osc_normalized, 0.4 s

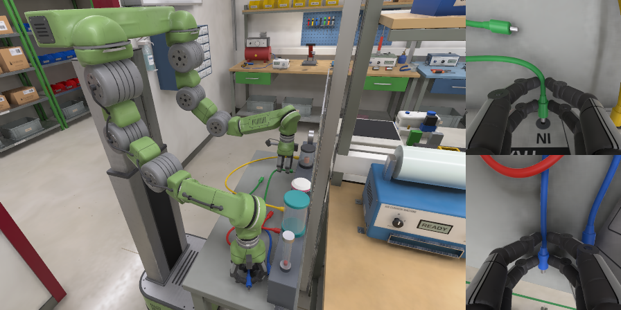R 498 -312 15, 0 0 -100, 93 38 0, 3, tips 19 -8 147, 18 11 147, -18 12 145, -18 -13 145. L 505 206 46, 0 0 -100, 2 100 0, 3, tips 18 8 147, 18 -11 147, -18 -12 146, -18 13 146. Base. Camera 636 -713 681, -33 79 -52, 93 35 -5

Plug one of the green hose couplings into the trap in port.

[0.000, 0.000, 0.000, 0.000, 0.000, 0.000, 1.00, 0.000, 0.000, 0.000, 0.000, 0.000, 0.000, 0.000, 0.000, 0.000, 0.000, 0.000, 0.000, 0.066, -0.002, 0.000, 0.000, 0.000, 0.000, 1.00, 0.000, 0.000, 0.000, 0.000, 0.000, 0.000, 0.000, 0.000, 0.000, 0.000, 0.000, 0.000, 0.000, 0.000, 0.000]
